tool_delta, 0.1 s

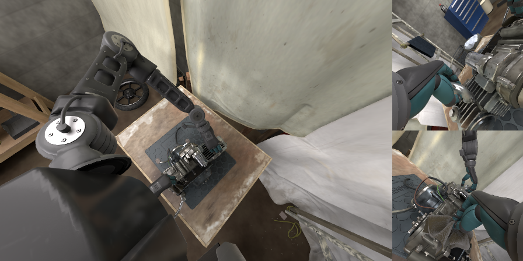R -128 729 16, 39 91 13, 68 -38 63, 0, tips 12 36 125, 22 49 125, 3 51 126, -12 47 122. L 87 695 185, 30 95 -2, -40 15 91, 21, tips 10 -31 123, 20 -65 125, 3 -69 125, -14 -84 121. Base. Camera 889, 0 93 37, 100 0 0

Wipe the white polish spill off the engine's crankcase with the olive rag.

R487499506500499500500t508544476i496473486m502485492 L500500499502500497486t520463482i499525490m501514495r499507499 B500500500
